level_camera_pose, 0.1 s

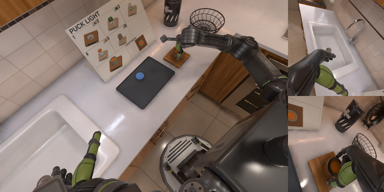R 154 633 580, 1 100 0, 8 0 100, 46, tips 15 5 124, 15 88 125, 7 43 71, -10 41 62, -21 40 57. L -161 333 28, -35 56 75, 75 -32 59, 96, tips 15 12 123, 21 -106 124, 4 -106 125, -13 -107 122, -28 -104 102. Base. Camera 684, -5 90 44, 100 5 0
R538658395501600500508500600046t500500500i500500500m500500500r500500500l500500500 L460583257465556575575468559096t500500500i500500500m500500500r500500500l500500500 B500500500

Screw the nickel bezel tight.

R538658395500600500475500597045t500501500i500501500m500501503r501499502l500500502
